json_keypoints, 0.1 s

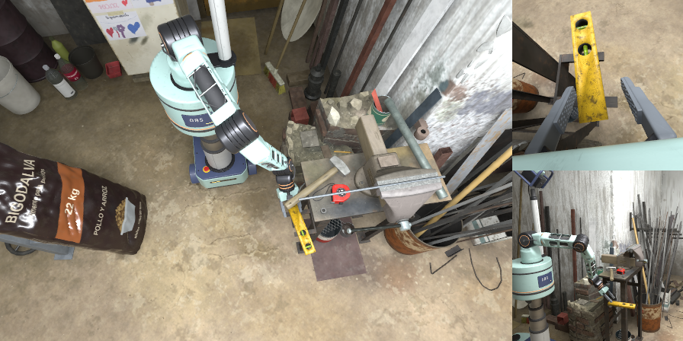R 556 329 711, 69 11 -72, 16 -99 0, 62. Camera 896 146 2013, -40 4 -92, 15 99 -3
{"arm": {"points": [473.8, 316.0, 797.2, 549.9, 369.8, 711.2, 563.0, 288.9, 711.3]}}

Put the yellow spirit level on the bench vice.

{"arm": {"points": [472.5, 331.2, 769.2, 552.3, 385.2, 686.7, 564.7, 304.2, 686.4]}}
